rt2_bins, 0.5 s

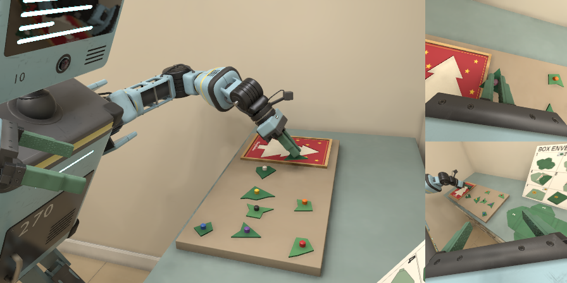R 352 -169 297, 58 64 -50, 73 -68 -3, 110. L 566 441 78, 66 2 -75, 2 -100 -1, 11. Base. Camera 727 -542 522, -35 85 -38, 93 36 -5

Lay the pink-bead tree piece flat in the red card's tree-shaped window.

0 128 128 128 128 128 128 0 116 150 129 128 127 200 254 128 128 128
